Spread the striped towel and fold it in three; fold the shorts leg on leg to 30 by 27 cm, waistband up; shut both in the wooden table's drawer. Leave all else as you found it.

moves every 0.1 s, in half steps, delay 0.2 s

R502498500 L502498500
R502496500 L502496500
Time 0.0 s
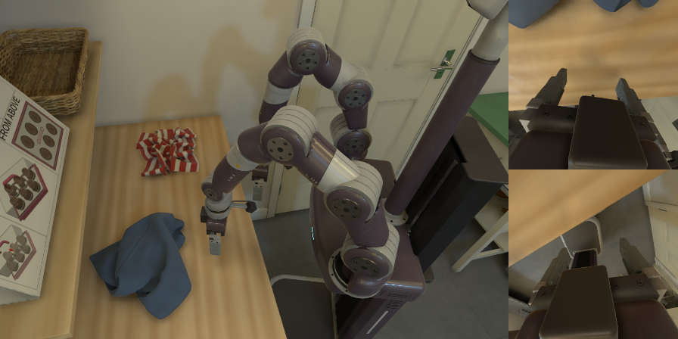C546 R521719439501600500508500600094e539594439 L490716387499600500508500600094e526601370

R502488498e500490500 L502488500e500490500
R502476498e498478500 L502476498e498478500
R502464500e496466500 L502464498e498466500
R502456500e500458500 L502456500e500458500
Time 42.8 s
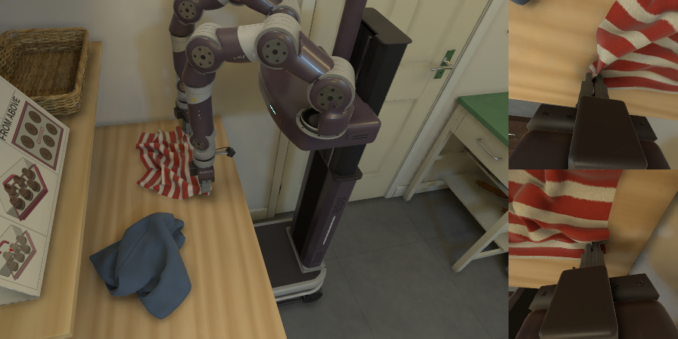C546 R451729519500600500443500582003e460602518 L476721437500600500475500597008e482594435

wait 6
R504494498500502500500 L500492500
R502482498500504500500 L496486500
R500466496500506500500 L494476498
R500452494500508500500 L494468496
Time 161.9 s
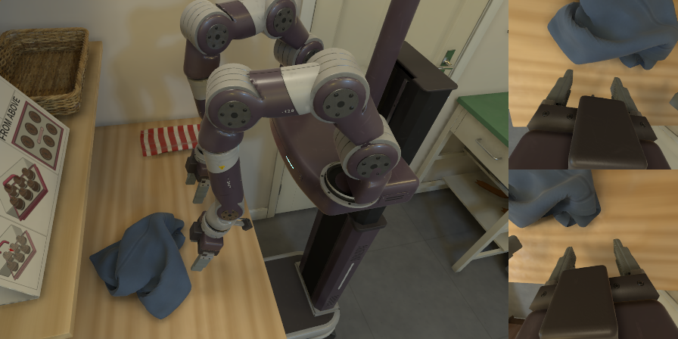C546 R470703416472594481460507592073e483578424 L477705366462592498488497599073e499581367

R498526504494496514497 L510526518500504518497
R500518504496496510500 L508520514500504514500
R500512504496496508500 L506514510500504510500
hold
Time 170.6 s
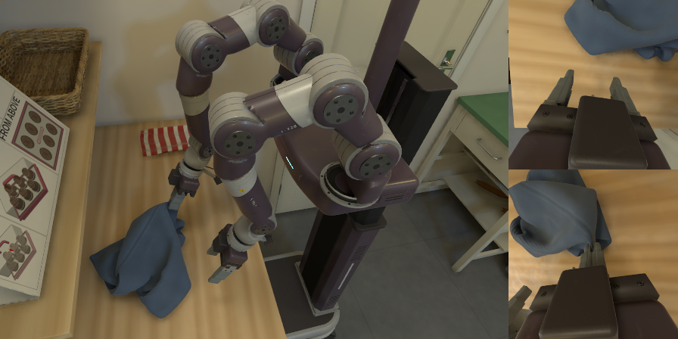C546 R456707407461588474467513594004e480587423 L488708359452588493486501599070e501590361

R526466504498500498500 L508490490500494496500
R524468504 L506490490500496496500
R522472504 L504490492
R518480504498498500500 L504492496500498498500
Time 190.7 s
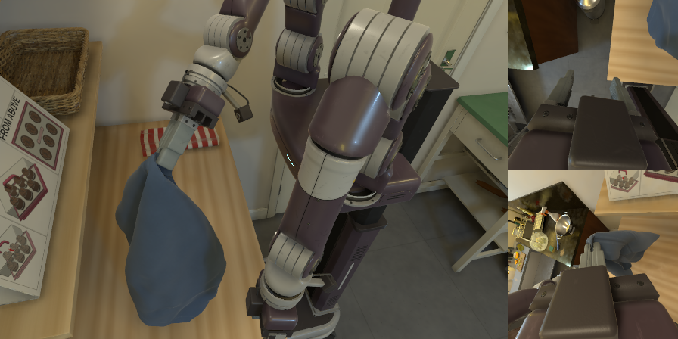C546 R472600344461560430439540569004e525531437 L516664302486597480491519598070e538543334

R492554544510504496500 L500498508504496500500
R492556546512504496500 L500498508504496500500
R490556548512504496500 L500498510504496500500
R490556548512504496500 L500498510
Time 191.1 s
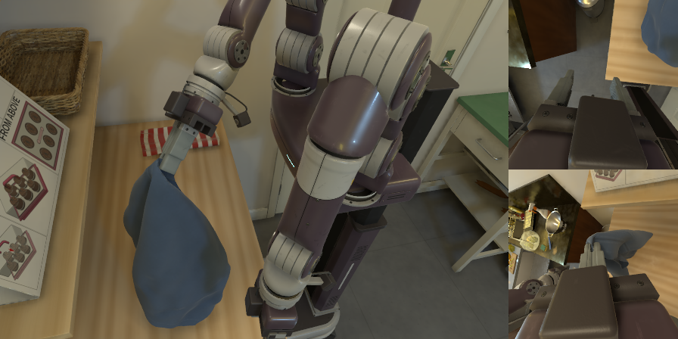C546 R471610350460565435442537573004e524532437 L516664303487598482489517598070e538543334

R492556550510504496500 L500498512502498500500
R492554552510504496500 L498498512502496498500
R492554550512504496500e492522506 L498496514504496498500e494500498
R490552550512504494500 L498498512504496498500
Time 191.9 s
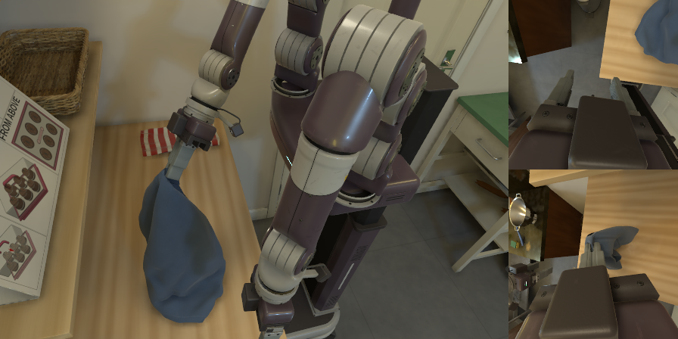C546 R468634369462578450449528581004e520539437 L515664306489598486484512598070e536543335

R490546556510506496500 L496498520504496500500
R490546558510506496500 L496498522
R492546556510506496500 L494498522502498498500
R492548558510506496500 L494498524502498498500
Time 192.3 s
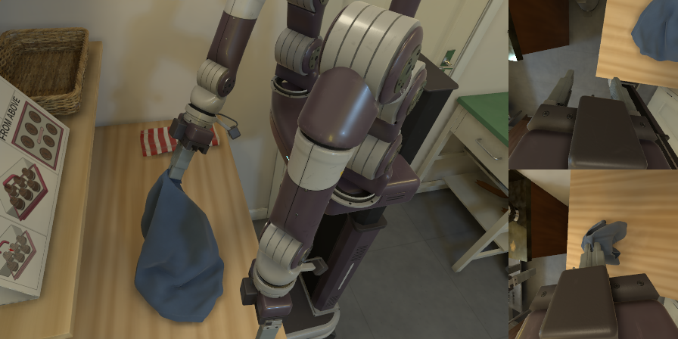C546 R467645380463582457453524585004e516541436 L514664310490599488482510598070e536543336

R492546558510506496500 L492498526504498500500
R494544558510506496500 L492498530504498500500
R494544558510506496500 L494498532504496500500
R494544560510506496500 L492498532
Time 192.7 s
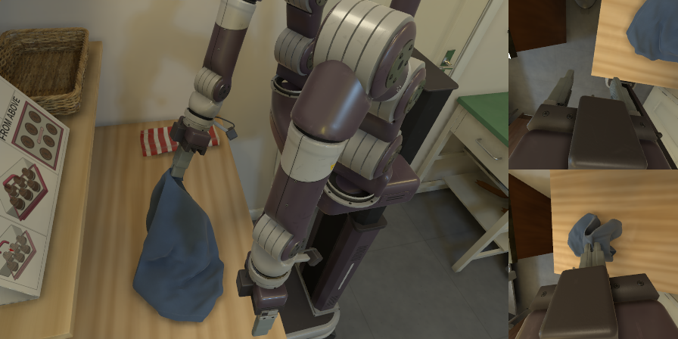C546 R465655391465586464457519588004e511545436 L513664314491599489480509598070e534542338

R494544560510506496500 L492498532502498500500
R494544560510506496500 L490498532504498498500
R494544558510506498500 L490498532
R496544558510506498500 L490498534504498500500
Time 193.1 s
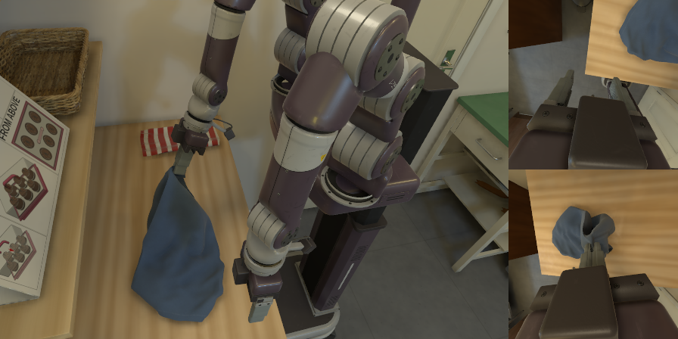C546 R464665403467590471461515591004e505549436 L511664320491599491478507597070e533542341

R496542558510506496500 L492498534504496500500
R496544560510506496500 L492498534
R496544558510506496500 L492498532502498500500
R498544558508506496500 L492498534504498498500
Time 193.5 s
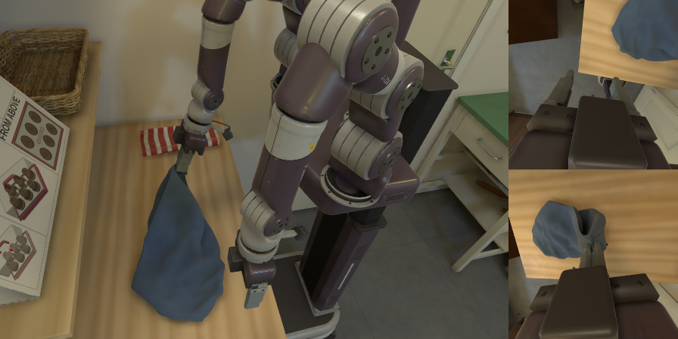C546 R463675415469593479465510593004e498555437 L509664327493600494476504597070e531541344

R498542558508504494500 L492498536
R500542558508504494500 L490498536502500498500
R500542558508504494500 L490500538502500498500
R500542558508504494500 L488500540504500496500
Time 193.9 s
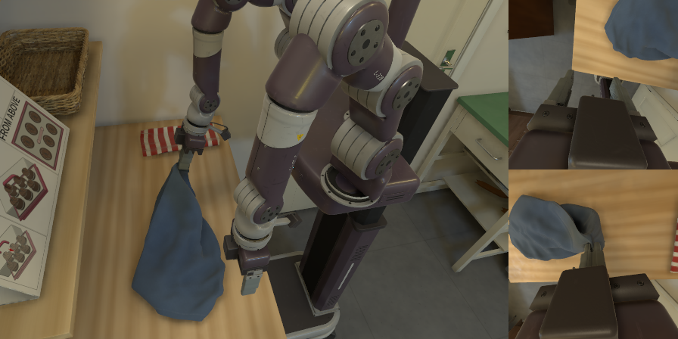C546 R462685426472595485468506595004e491562441 L507664333494600495475503597070e529541348

R500542558508504494500 L488498540
R502542558506504494500 L488498540502500498500
R502542558506504492500 L490498540502500498500
R500542558508504492500 L490498540504500498500
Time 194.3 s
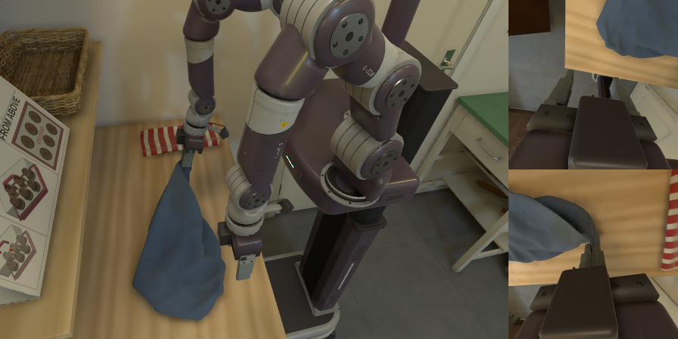C546 R462694438477597490471503596004e484569446 L504664341496600497475502597070e526541353

R500542556508504494500 L490498538504502498500
R502544556508504494500 L490500536504502496500
R502544554508504494500 L492500534
R502544554506504492500 L492498532
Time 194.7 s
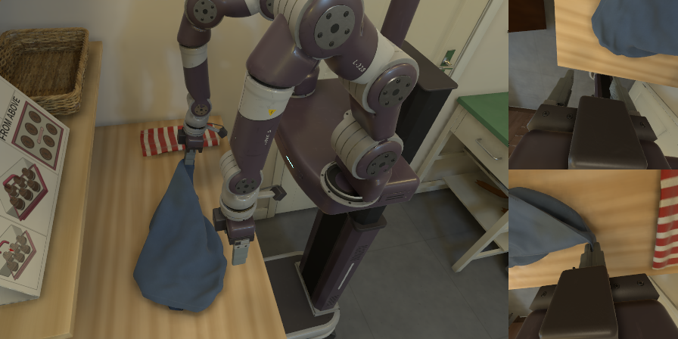C546 R462704450482598495473501596004e478578454 L502664349498600498475501597070e524541357

R502544552506502492500 L494498530502500500500
R502542546504502492500 L496498526
R502536538504502492500 L498500520
R502526528 L498500514
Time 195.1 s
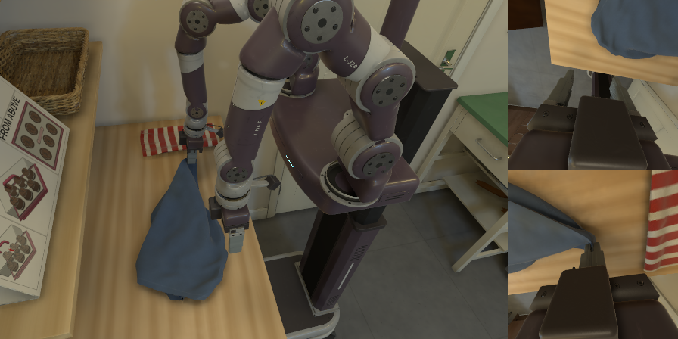C546 R462714461488599498475499597004e474587462 L500664356500600499475501597070e522541361

R502518520502500496500 L500498510
R504508510
hold
R502498500
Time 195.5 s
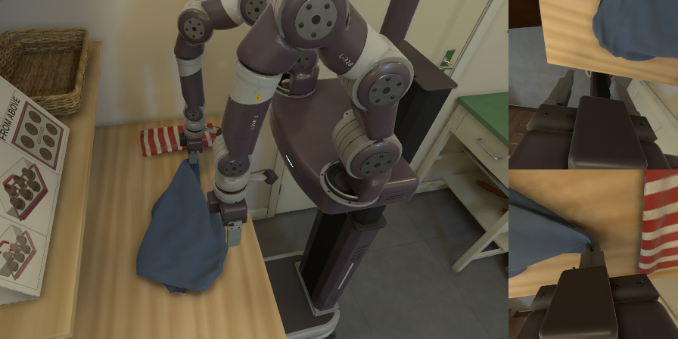C546 R462721468493600500475499597004e472594467 L499664360500600500475500597070e522541364

hold
hold
R502498500502500500500
L502500498
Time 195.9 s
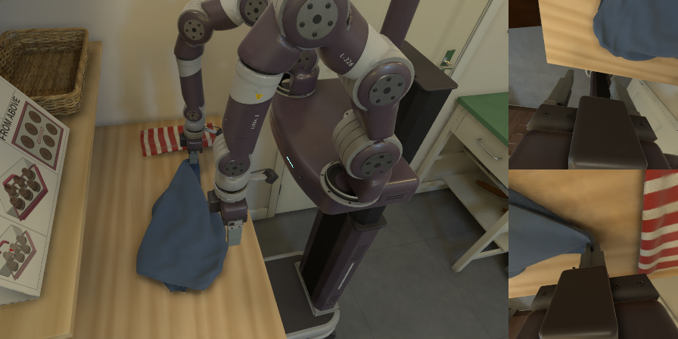C546 R463721468493600500475498597004e472594468 L499664360500600500475500597070e522541364

hold
L502500498
hold
hold
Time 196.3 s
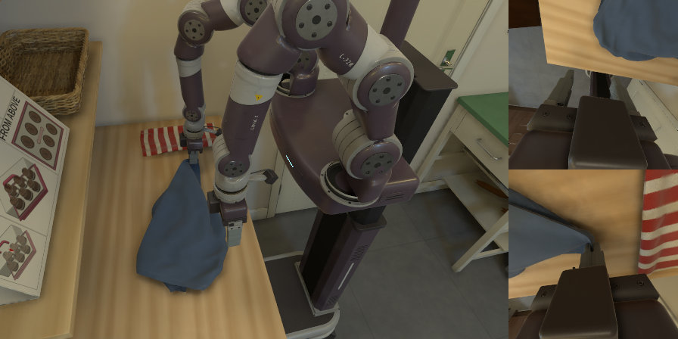C546 R463721468494600501475498597004e472594467 L499664360500600500475500597070e522541363

R500488498
R500476494
R500462490500500498500
R498450486500500496500
R498440482500500494500e500444486 Le502500500
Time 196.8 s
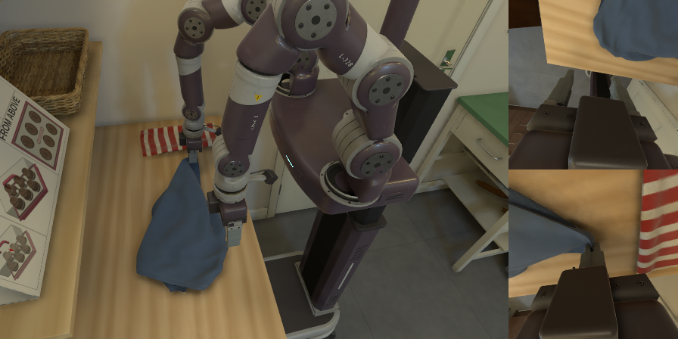C546 R462719467493600501475498597004e473592467 L499664360500600500475500597070e522541363

R498434478500500492500e512440482
R500432476500502492500e526440482
R502430474500502494500e532444480
R502430472e528442480 Le498498500
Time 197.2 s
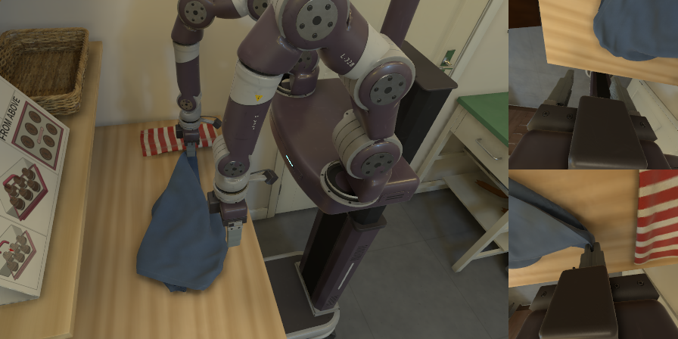C546 R461707464497600500475499597004e474580464 L499664360500600500475500597070e522541363

R502432470
R502434470
R502434468
R504434464
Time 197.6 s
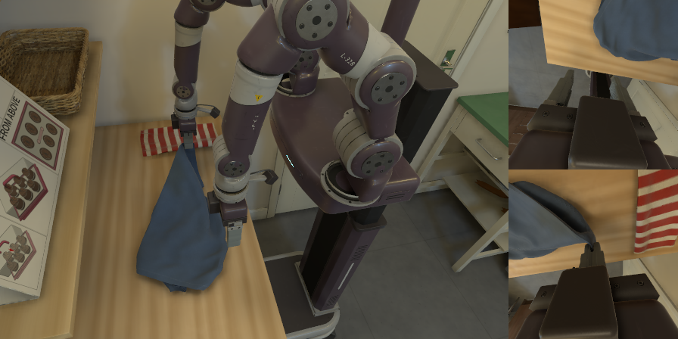C546 R461693458499600500475499597004e481568459 L499664360500600500475500597070e522541363

R504434462
R506436462
R506438460
R508444462
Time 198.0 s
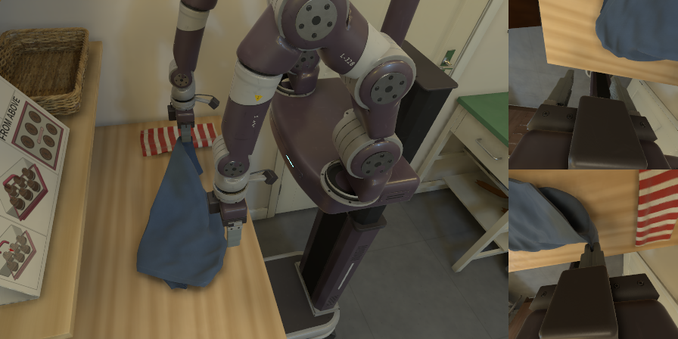C546 R461679451499600501475499597004e488557454 L499664360500600500475500597070e522541363

R506450466
R506462474
R504472482
R502484490
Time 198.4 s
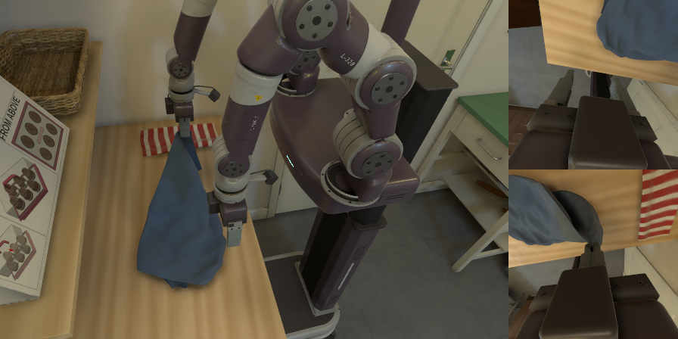C546 R462668443499600501476499597004e496549451 L499664360500600500475500597070e522541363

hold
hold
R502498502
hold
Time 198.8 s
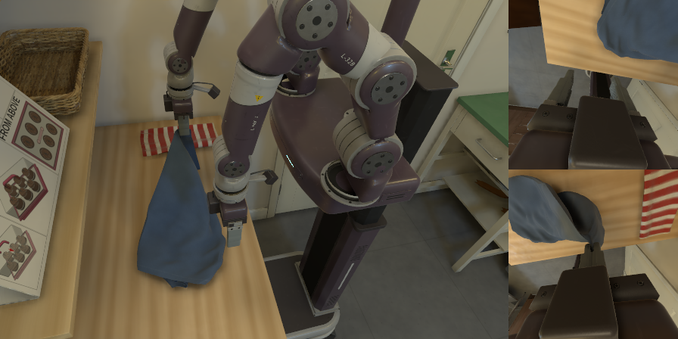C546 R463664440500600501476499597004e498547450 L499664360500600500475500597070e522541363

hold
R502498500
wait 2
R502498500
hold
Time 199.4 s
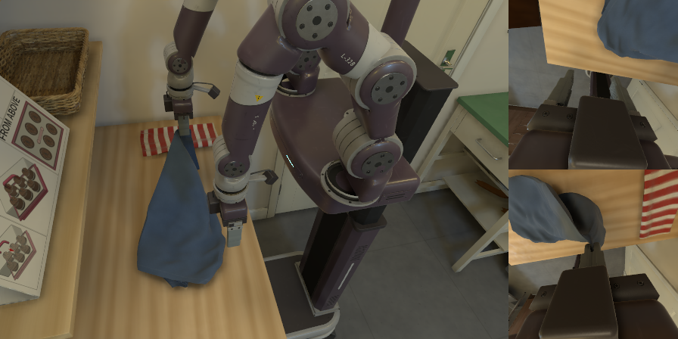C546 R463664441500600500476499597004e498547450 L499664360500600500475500597070e522541363

R502498500
R502498500498500500500
R502494498498502498500 L502494498502496500500
R504490494496506498500 L502490496504492500500
R508482488494512496500 L500484492506486500500
R510476482492518492500 L500480490506482498503
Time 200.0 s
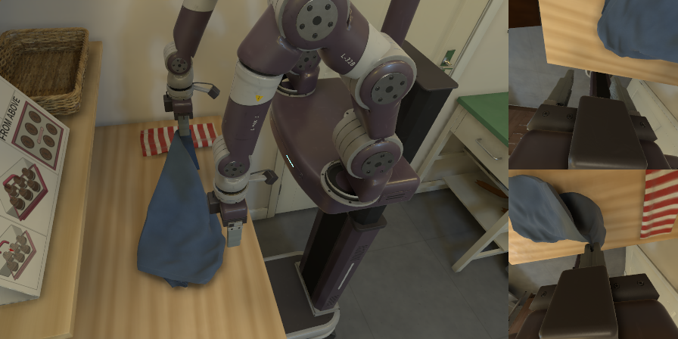C546 R463664440500600500476500597004e498547450 L499664359500600501474499597070e522541363

R512472478492522490500 L500474488508478498500
R512468476490526488500 L498472486510474498500
R514464474488528488500 L496470484512472498500
R512462472486528488500 L496470486512472498503
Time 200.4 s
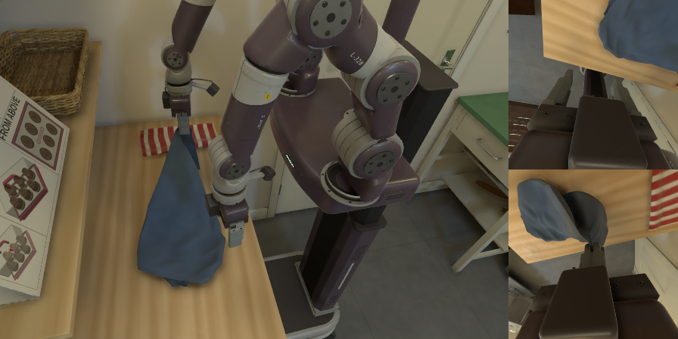C546 R464660437505600495488506599004e499545451 L498660357501600505463495593073e525539361

R512462472488526488500 L496470488510472500500
R512462474488526486500 L496470490510472498500
R512462474488528486500 L494470490510472498500
R512460474486528488500 L494470490510472498500
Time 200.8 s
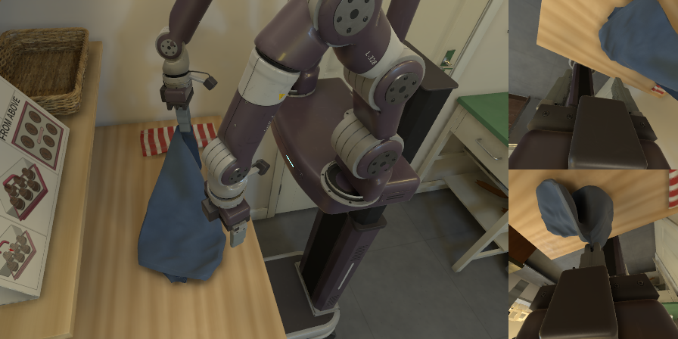C546 R466653431511598485508514599004e502542452 L497654354500599514444488582076e530536358

R512460474486526488500 L494470492510472498500
R512458474488526488500 L494470494512474498504
R512458472488528488500 L492470496512474500500
R510458472488528488500 L492470498512472500500
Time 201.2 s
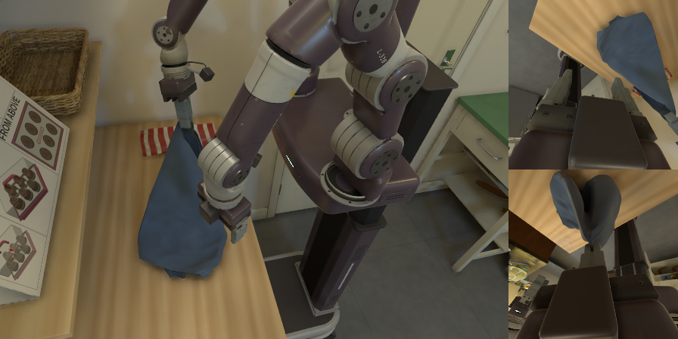C546 R468645425516595474529521593004e505539453 L495648352498598521428484568076e533534357

R510458474486526488500 L492470500512472500500
R510456474484526490500 L490470500514474502503
R510454472482526490500 L488470500514474504500
R510452472482524490500 L488470502516474504500
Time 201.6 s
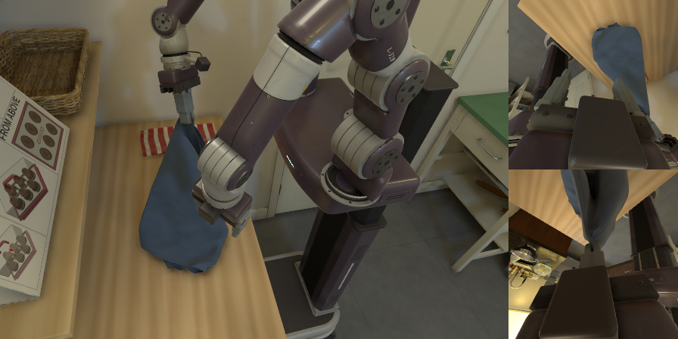C546 R470637419518591463548525584004e509537454 L494642351493596529416479550080e536533356

R510452474482524492500 L488470502516474504500
R510452474480524492500 L488470502516474506500
R510452472480524492500e522482508 L490470502516476506500e510498500
R510450474482524492500 L488468504516474506504
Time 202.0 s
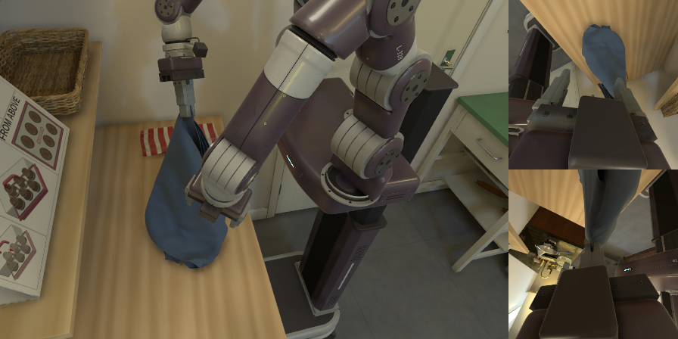C546 R472627413515585449564530570004e515534456 L490635351484592537409472530083e539532355

R508450474482526492500 L486468504516474506500
R508450474480526490500 L488470504516474506500
R508448474480524492500 L488470504516474504500
R508448474482524492500 L486470504516476504503
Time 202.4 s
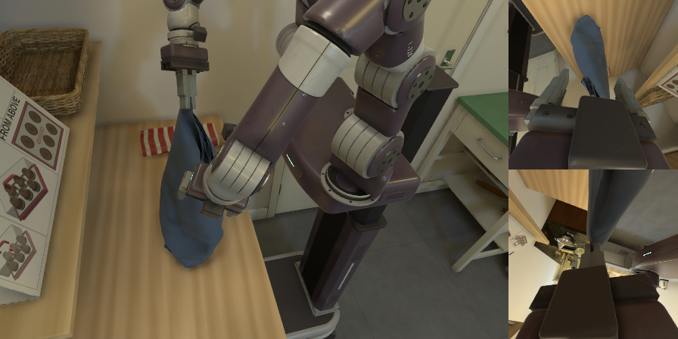C546 R473617407509577436578534553004e521530457 L487629352473586543406466509087e543531355

R508450476484522492500 L486472504516476506500
R506456480484520494500 L490474506514478506500
R504464486486516496500 L492480506510484504500
R504474490490512496500 L494486504506490502500
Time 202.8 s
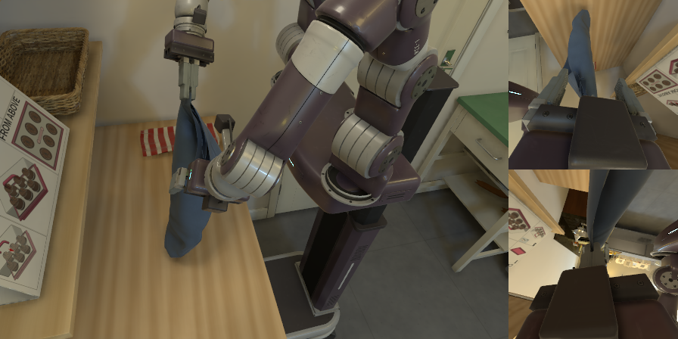C546 R474607401502568426587535534004e528529459 L484623352462580547408463487090e545530356

R504484494 L496490502504494502500
hold
hold
R500498502 L502500502
